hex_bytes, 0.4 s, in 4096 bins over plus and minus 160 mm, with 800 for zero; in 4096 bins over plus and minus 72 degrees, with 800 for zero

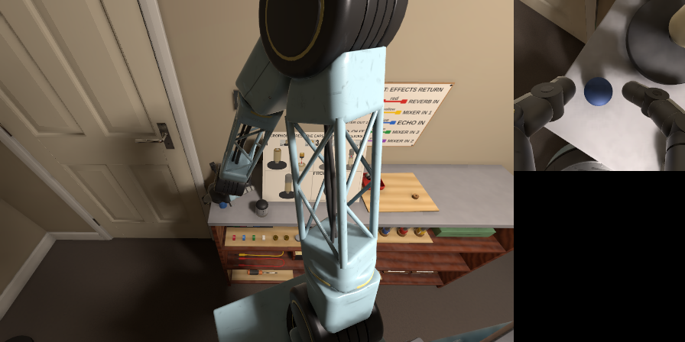R -143 701 549, -25 84 48, 86 -3 50, 47, tips 0 -37 176, 30 125 157, 0 34 178, -30 125 157. Camera 1623, 0 72 70, 100 0 0

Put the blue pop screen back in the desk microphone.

75F7FA915800800800C828008677FF8008008008007A27FF800800800
